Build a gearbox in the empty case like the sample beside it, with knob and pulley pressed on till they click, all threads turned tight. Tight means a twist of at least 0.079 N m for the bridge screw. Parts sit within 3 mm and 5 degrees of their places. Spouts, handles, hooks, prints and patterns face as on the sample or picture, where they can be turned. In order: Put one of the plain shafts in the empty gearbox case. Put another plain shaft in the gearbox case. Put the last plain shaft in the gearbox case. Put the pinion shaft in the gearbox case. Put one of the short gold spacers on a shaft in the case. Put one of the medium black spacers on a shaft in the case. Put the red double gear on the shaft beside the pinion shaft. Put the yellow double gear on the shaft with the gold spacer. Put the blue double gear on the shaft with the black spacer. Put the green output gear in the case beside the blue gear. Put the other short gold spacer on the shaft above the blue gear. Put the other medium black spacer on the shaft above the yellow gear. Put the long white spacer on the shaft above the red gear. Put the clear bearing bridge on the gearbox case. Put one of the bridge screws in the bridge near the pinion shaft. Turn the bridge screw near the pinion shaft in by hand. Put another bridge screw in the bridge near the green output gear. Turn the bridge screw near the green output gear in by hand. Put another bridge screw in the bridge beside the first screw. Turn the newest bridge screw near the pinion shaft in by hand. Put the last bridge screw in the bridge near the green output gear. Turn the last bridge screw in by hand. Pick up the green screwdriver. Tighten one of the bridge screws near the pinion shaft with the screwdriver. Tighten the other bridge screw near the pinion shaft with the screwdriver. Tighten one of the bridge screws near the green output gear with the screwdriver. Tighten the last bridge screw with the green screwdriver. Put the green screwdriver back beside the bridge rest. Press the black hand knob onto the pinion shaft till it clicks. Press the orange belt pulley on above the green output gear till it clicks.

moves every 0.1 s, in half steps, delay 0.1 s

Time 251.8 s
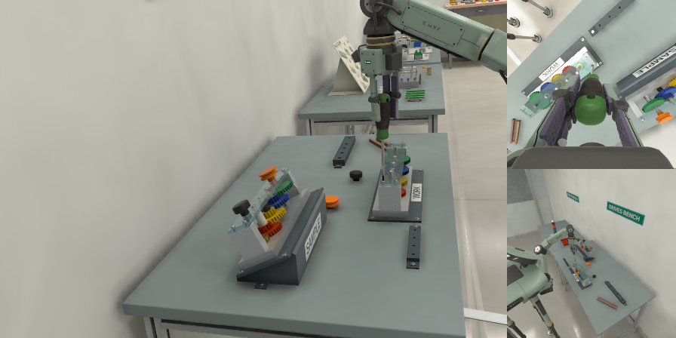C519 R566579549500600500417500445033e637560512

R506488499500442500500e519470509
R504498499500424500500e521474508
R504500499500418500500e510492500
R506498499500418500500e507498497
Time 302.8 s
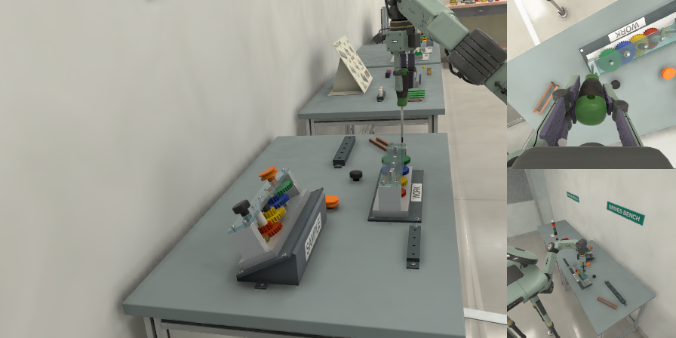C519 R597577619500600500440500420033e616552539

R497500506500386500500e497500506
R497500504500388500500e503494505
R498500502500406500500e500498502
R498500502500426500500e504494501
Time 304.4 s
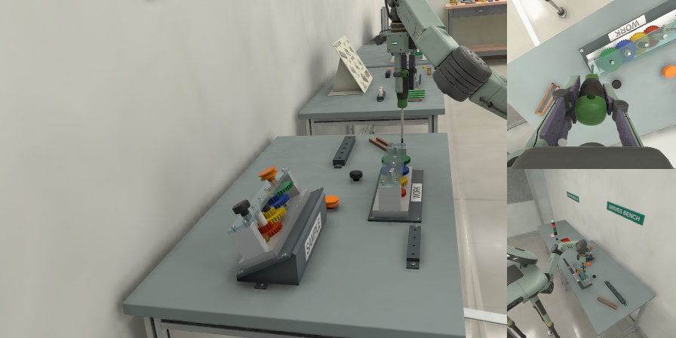C519 R597578619499600500423499437033e608561541

R497504495500616500500e501502496
R497504495500616500500e501502496
R494504497498616500500e500502498
R494504499498616500500e500500500
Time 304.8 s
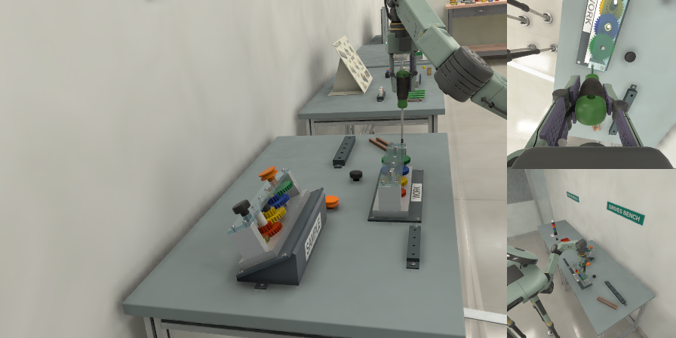C519 R596578618500600500401499517033e609561540

R494504501498614500500e500500500
R494504501500618500500e500500500
R494504501500618500500e500500500
R493504503500618500500e498502502
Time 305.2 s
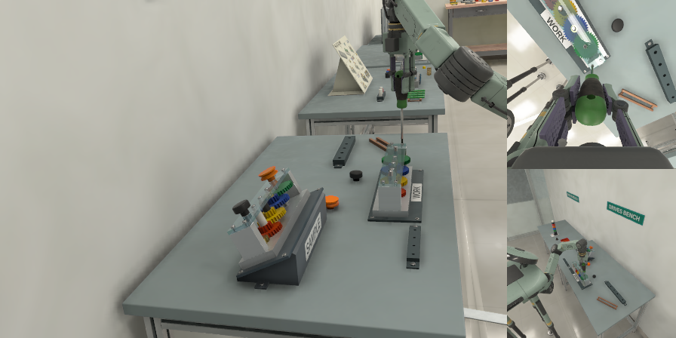C519 R595578618500600500448500585033e609561540

R495504503500616500500e497502504
R497504506500616502500e497500504
R497504506500616502500e497500504
R497504506500612500500e497502504
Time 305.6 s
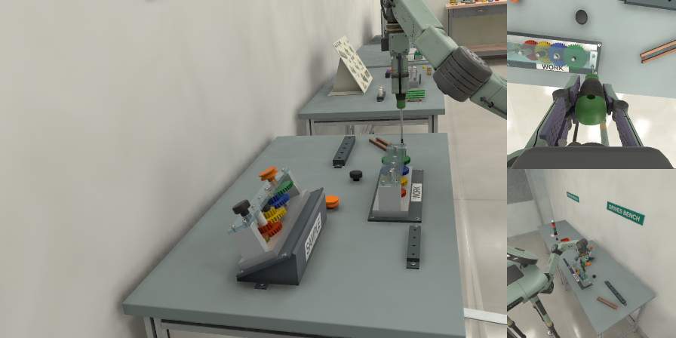C519 R594578619500600500531500595033e608561541

R499504504500596500500e498502502
R499504504500576502500e500500500
R500504502500546502500
hold
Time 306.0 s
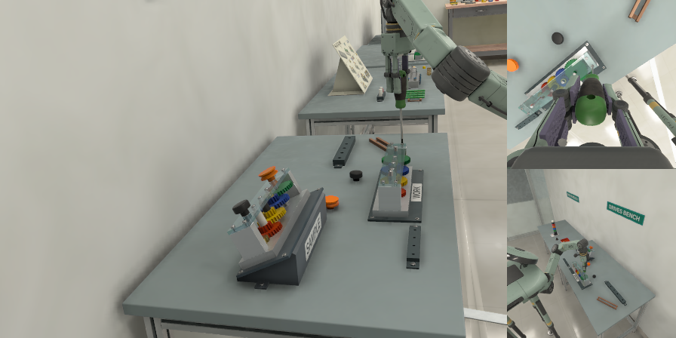C519 R594579620500600500585500552033e608560542

hold
hold
R498498500e505494497
R498492500500496500500e511486498
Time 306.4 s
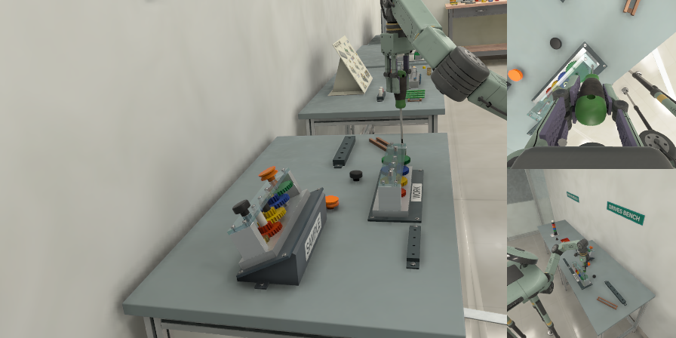C519 R594579620500600500589500546033e608561542

R498492498500472500500e519476493
R500496498500444502500e529468487
R501498496502416502500
R501500494502394500500e533468487
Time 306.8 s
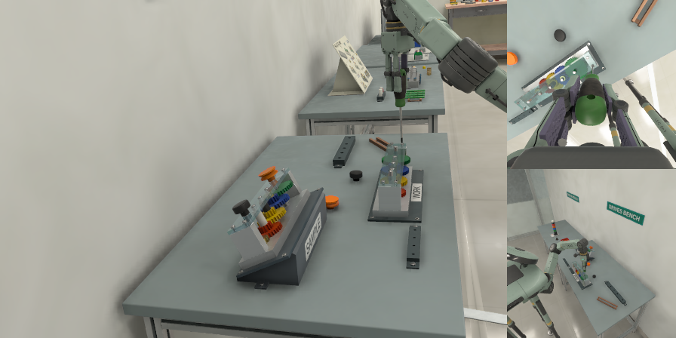C519 R594578620500600500572500570033e612556540

R501500494500388500500e515488492
R501500496500388500500e503500496
R503498496500386500500e503500496
R507498497500384500500e505498495
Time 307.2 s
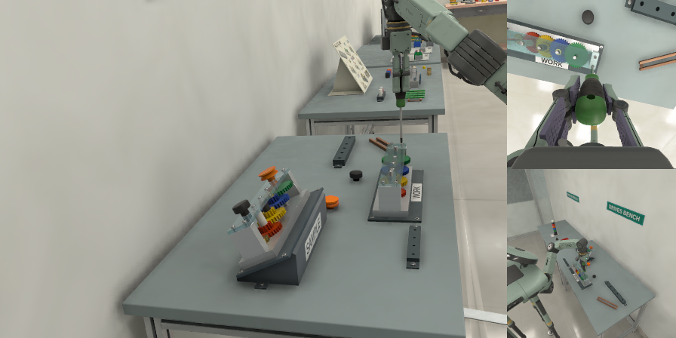C519 R594578618500600500495500600033e616552538

R507500497500388500500e507498495
R504500499500388500500e505498497
R504500501502388500500e498502498
R506500501502386500500e496504499
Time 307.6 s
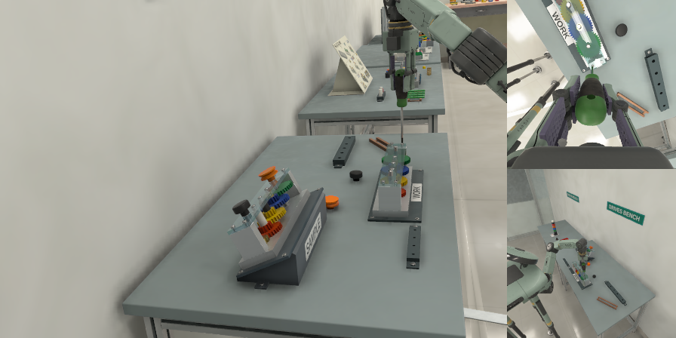C519 R595577618500600500422500562033e617552538

R506500501500388500500e498502502
R504498503500386500500e499500504
R503498505500386500500e499498504
R503500505500386500500e495502503
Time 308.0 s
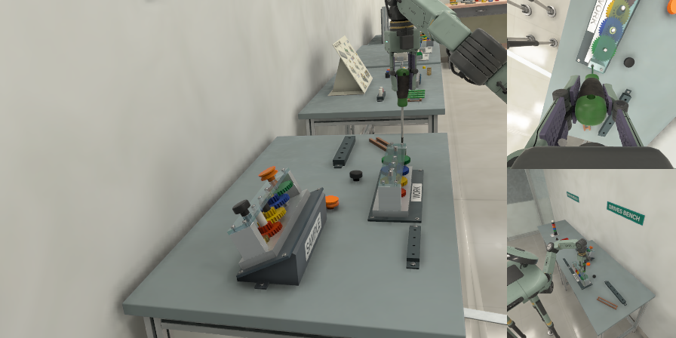C519 R597577619500600500402500482033e617552538

R501500504500386500500e493504503
R499500506500386500500e497500504
R499500506500388500500e499496504
R499500506500388500500e493504505
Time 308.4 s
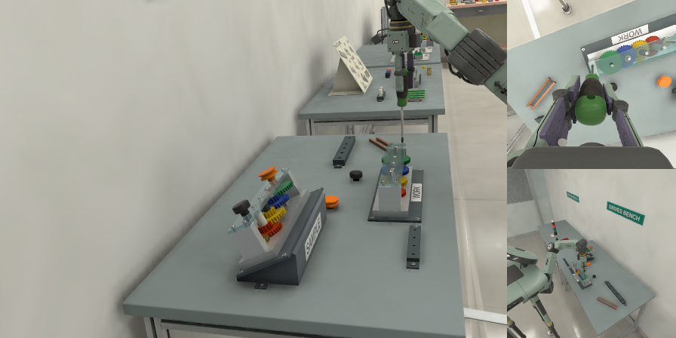C519 R597578620500600500450500414033e616552539

R497500504500386502500e493506503
R495500503500390502500e502498502
R497498504502406500500e500500502
R498500502502428500500e504494499
